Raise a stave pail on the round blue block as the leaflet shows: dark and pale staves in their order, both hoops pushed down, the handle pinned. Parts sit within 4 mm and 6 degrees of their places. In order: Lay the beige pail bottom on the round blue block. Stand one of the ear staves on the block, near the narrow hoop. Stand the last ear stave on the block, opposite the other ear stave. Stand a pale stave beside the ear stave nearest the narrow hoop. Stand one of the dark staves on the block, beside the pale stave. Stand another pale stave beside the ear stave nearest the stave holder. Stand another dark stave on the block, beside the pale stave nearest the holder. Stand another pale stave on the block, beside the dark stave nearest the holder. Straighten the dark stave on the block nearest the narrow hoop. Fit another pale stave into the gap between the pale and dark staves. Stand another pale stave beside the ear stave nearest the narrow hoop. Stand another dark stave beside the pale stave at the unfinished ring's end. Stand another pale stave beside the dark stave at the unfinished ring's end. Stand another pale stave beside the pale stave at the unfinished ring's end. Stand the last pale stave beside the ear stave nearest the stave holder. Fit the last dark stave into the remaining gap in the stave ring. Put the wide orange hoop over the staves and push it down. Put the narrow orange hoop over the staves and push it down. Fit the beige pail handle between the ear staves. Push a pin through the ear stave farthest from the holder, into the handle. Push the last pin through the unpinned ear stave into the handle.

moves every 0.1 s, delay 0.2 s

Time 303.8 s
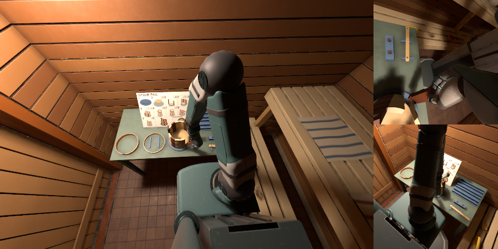C558 R513692333467591526560541431007t515535624i524558625m506557625e521548313 E496558

hold
hold
hold
hold
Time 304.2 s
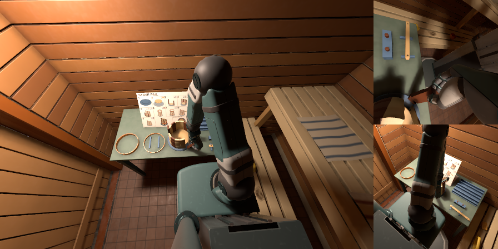C558 R514699333467591526559541431007t515535624i524558625m506557625e519553319 E496558

R497502505500498501500
R495505509501497501500
R495506509501497501500
R496506507501498501500
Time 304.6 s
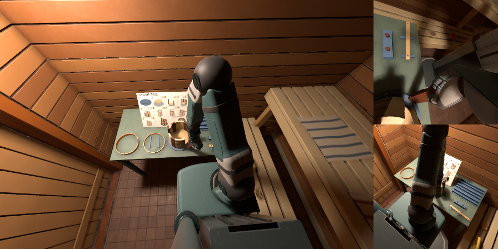C558 R513699334467591526560542432007t515535624i524558625m506557625e519553319 E496558

R497506504
R498505502500499500500t499508498i499496499m500496498
R499503501t500503499i500499499m500499499
Rt500499500i500501500m500501500
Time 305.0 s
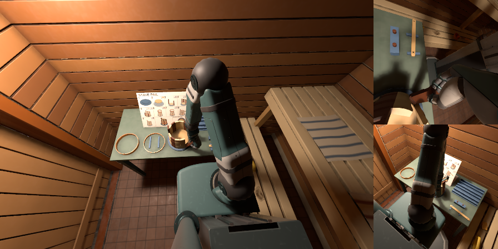C558 R511702337465590526561543434007t515535624i524558625m506557625e518556321 E496558

Rt500497500i500504500m500504500
Rm500503500
hold
R500500501m500503500
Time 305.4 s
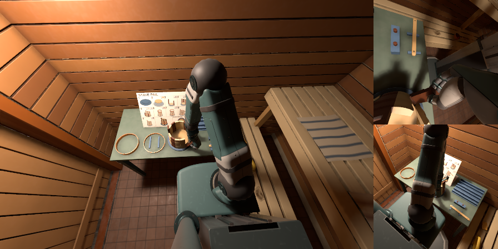C558 R511702337465590526562543434011t515533624i524559625m506559625e518557322 E496558

R497499503i500501500
R494498506t500499501i500501501m500502501
R491497510
R488497513t500499500
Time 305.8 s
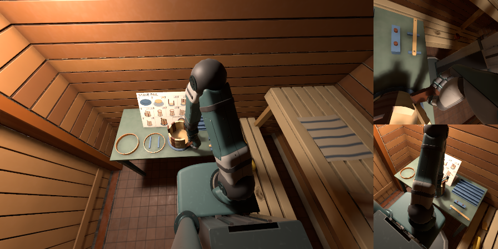C558 R510702338465590526562543434015t515532624i524561625m506562625e517557322 E496558

R488498512i500501500
R489499512501500500500
R491500511
R494500508t500494500i500506500m500506500
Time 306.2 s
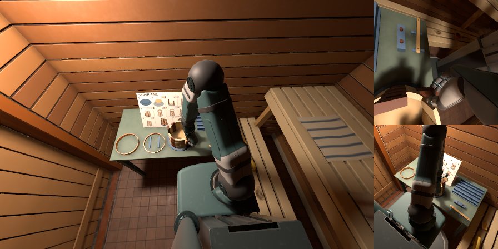C558 R506701342465590526562543435017t515531624i524562626m506563626e515557321 E496558

R497500504
hold
hold
hold
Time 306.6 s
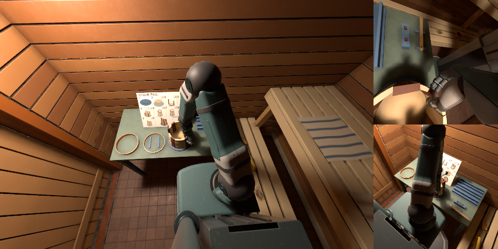C558 R503701346465590526562543435027t515526624i524568625m506568626e514558322 E496558

hold
R500493500
R500485500
R500474500
R500462500
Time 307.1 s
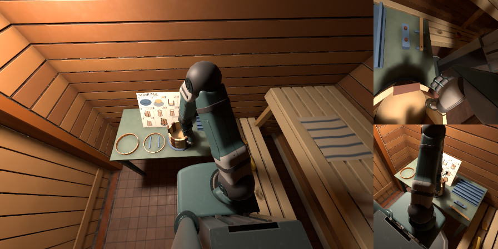C558 R503699346465590527562543435029t515525624i524569625m506569626e515556320 E496558

R500453500
R501452501500497501500
R502463506500488503500
R502477512501478506500
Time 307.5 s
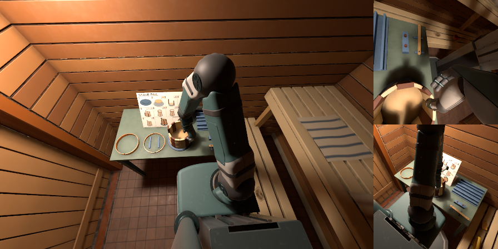C558 R502682346465590527562544435029t515525624i524569625m506569626e522544307 E496558

R502490517503469508500
R502497520504463509500
R502501520505460508500
R501501520506459507500
